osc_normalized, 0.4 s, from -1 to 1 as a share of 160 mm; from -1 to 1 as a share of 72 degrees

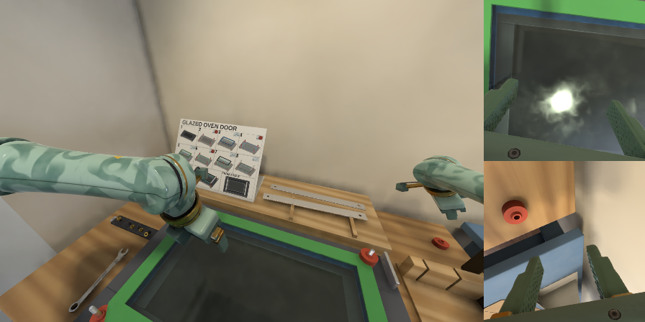R 584 -680 130, 6 -67 -74, 92 -25 30, 50. L 440 90 188, 25 -13 -96, -46 -89 0, 100. Base. Head 0 30. Camera 197 0 535, 87 0 -50, 0 -100 0

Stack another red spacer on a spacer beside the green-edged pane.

[-0.181, -0.047, -0.253, -0.041, 0.180, 0.096, 0.09, 0.000, 0.000, 0.000, 0.000, 0.000, 0.000, -0.82, 0.000, 0.000, 0.000, 0.000, 0.000]
